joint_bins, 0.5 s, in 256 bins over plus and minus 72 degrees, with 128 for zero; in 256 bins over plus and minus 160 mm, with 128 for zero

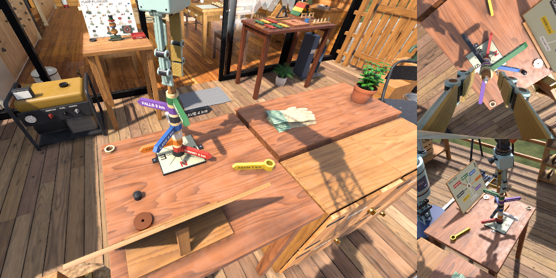R joints 0 40 80 0 60 -47, 914 1 357, 1 0 -100, -73 68 0, 56. Torso joints 148. Base. Camera 350 144 617, 66 -32 -68, -41 -91 3

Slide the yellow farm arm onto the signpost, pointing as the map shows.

137 123 147 127 114 109 68 128 128 128 128
